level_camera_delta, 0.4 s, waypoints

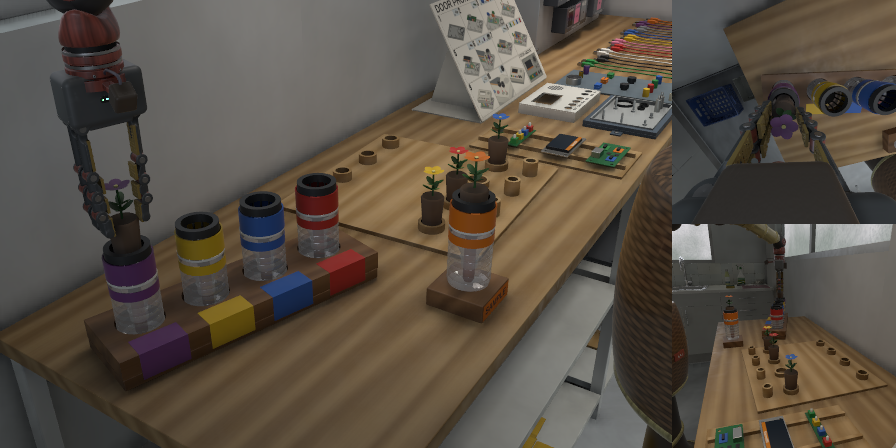R -277 401 804, 0 100 0, 79 0 62, 38. Base. Camera 614, -1 47 88, 100 3 0

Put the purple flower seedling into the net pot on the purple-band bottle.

R500523500500500500497 B500501500
